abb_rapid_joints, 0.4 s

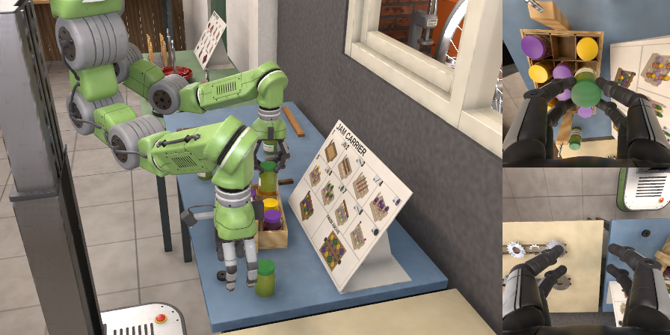R joints 60 -12 82 45 116 153 -35, 296 -569 240, 0 0 -100, 0 100 0, 66, tips 18 -41 147, 18 41 147, -18 41 147, -18 -41 147. L joints -34 17 34 60 123 144 -32, 495 -89 172, 0 0 -100, 99 -17 0, 27, tips 19 21 146, 18 -22 146, -18 -22 146, -18 21 146. Torso joints 800. Base. Camera 157 -1266 841, 21 85 -48, 97 -24 -1
T_ROB_R: MoveAbsJ [60.1,-12.2,81.9,45.2,115.7,153.2,-34.6], vmax, fine, tool0;
T_ROB_R: g_MoveTo 66.0;
T_ROB_R: Set_thumb [18.4,-41.2,146.6];
T_ROB_R: Set_index [18.4,40.9,146.9];
T_ROB_R: Set_middle [-18.4,40.9,146.9];
T_ROB_R: Set_ring [-18.4,-40.8,146.9];
T_ROB_L: MoveAbsJ [-34.5,17.1,34.3,59.6,123.2,144.2,-32.4], vmax, fine, tool0;
T_ROB_L: g_MoveTo 26.7;
T_ROB_L: Set_thumb [18.8,20.8,145.9];
T_ROB_L: Set_index [18.4,-22.0,145.9];
T_ROB_L: Set_middle [-18.4,-21.6,145.8];
T_ROB_L: Set_ring [-18.4,20.8,145.5];
Set_torso [799.8];
Set_base [0.0,0.0,0.0];

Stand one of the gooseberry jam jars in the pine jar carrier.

T_ROB_R: Set_thumb [18.4,-40.8,147.1];
T_ROB_R: Set_index [18.4,41.1,147.0];
T_ROB_R: Set_middle [-18.4,41.1,147.0];
T_ROB_R: Set_ring [-18.4,-41.0,147.0];
T_ROB_L: MoveAbsJ [-34.4,17.5,30.1,61.4,127.5,138.5,-28.7], vmax, fine, tool0;
T_ROB_L: g_MoveTo 11.7;
T_ROB_L: Set_thumb [18.1,5.6,139.8];
T_ROB_L: Set_index [19.4,0.0,136.9];
T_ROB_L: Set_middle [-17.4,0.4,137.8];
T_ROB_L: Set_ring [-17.4,-0.2,137.5];
